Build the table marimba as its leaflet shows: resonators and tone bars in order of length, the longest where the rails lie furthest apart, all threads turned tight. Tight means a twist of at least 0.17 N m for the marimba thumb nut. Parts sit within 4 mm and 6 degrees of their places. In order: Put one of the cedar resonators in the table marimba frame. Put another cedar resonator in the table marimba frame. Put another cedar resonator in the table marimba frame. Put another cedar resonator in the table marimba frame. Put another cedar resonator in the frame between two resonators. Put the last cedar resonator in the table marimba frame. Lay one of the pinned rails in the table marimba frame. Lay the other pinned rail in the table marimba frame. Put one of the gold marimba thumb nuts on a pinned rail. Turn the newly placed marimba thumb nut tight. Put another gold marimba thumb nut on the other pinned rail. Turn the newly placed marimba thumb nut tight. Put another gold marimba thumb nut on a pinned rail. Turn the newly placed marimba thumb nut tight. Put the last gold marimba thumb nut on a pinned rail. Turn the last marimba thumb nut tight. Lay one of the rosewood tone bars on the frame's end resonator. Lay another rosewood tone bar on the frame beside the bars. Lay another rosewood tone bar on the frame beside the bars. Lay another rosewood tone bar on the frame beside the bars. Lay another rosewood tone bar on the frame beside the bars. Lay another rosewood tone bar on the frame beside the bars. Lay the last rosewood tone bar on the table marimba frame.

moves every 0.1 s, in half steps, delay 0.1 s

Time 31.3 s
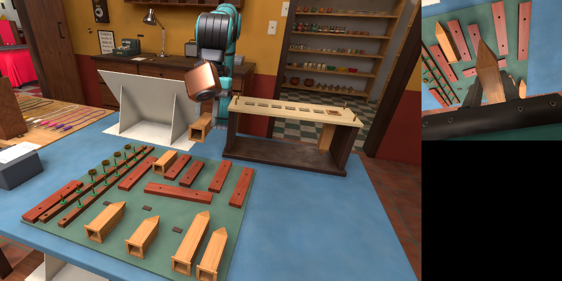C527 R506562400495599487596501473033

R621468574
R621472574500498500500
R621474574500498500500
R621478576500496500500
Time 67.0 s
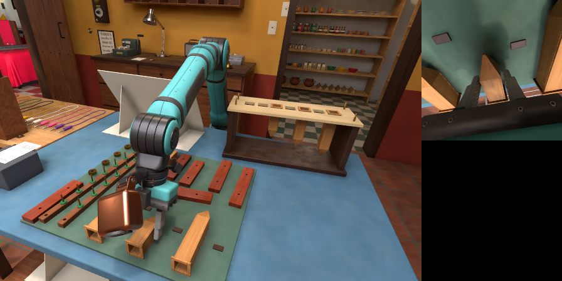C527 R473608343492596474595500469039

hold
R501496503500500500494
hold
hold
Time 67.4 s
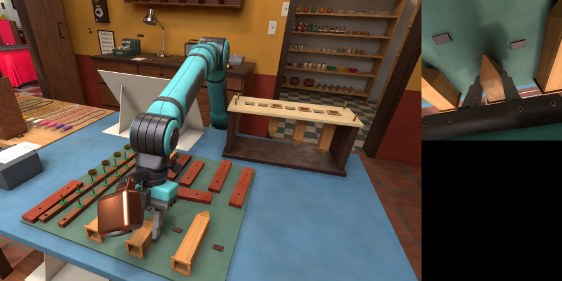C527 R473608343492596474595500469034

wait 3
R503468503
R505438509
R518404526
R528388548499498502500
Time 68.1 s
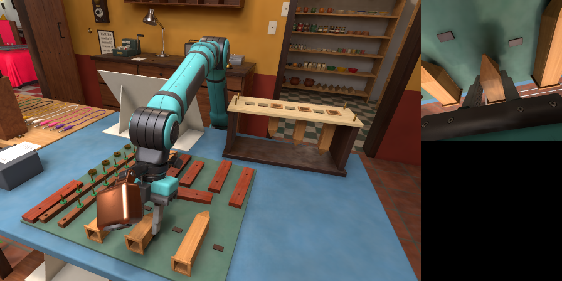C527 R473603344492596474595500469034

R545386571
R555394590497498501500
R563408602498498499500
R564420609498498499500
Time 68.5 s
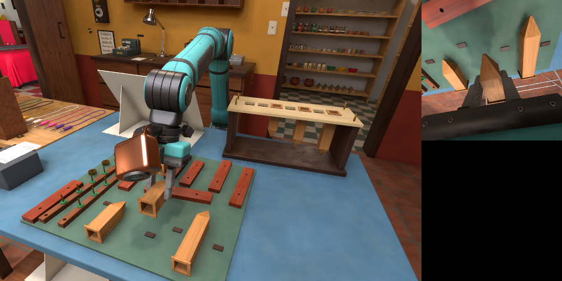C527 R480586355491596473595500470034

R567428614500496500500
R570432618
R572434618500496500500
R572434618
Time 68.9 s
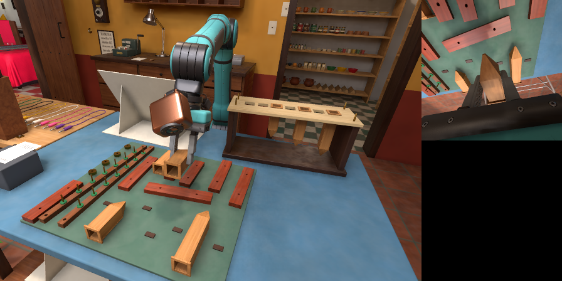C527 R491574373492596472596500472034

R572436618498498499500
R572438617497498501500
R573440619
R573442619500496500500
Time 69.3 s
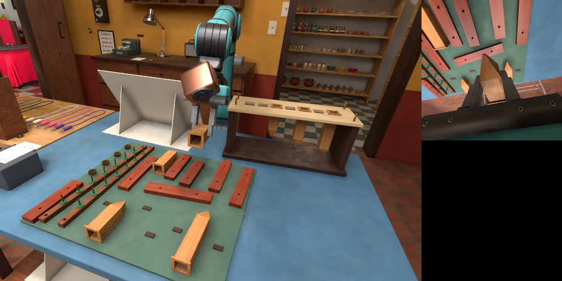C527 R503565392492595471596500473034

R575446620500496500500
R574450622
R574454624498498499500
R575458626498498499500
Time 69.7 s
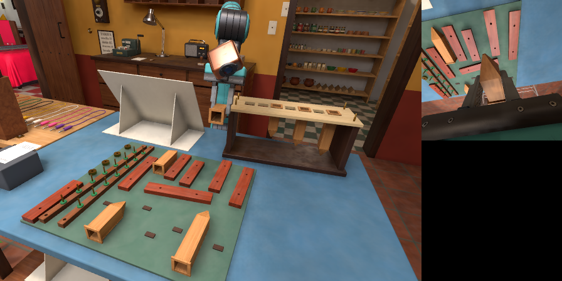C527 R515556411492595470597500475034

R574466628498498499500
R574472628500496500500
R573482630500496500500
R572488629498496499500
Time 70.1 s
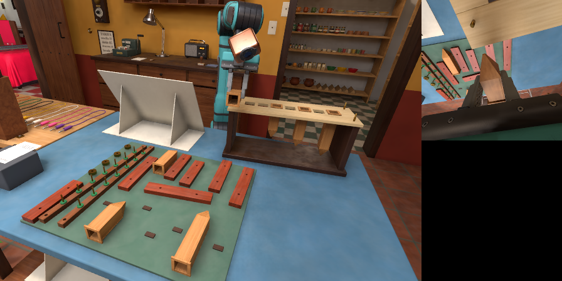C527 R527551431492595469597500476034

R572500629
R571512625498498499500
R560530603
R543544577
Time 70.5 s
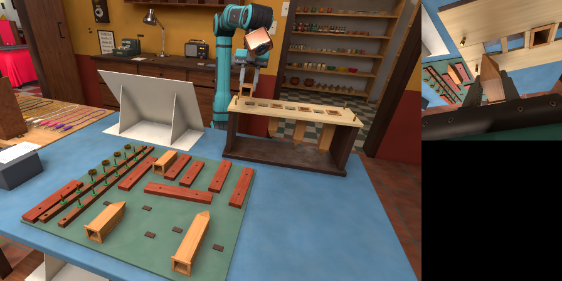C527 R539551451492594467597500477034

R524538544501498498500
hold
hold
hold
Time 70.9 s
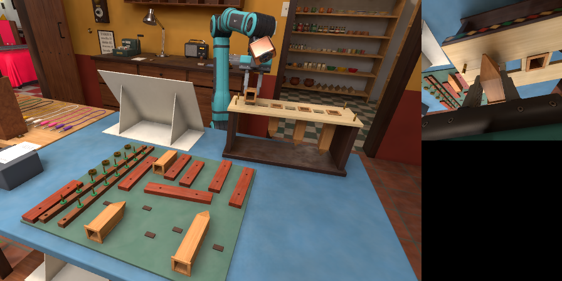C527 R543557459493594468598500478034

hold
R501506503
R501514503
R501520503
R499518502
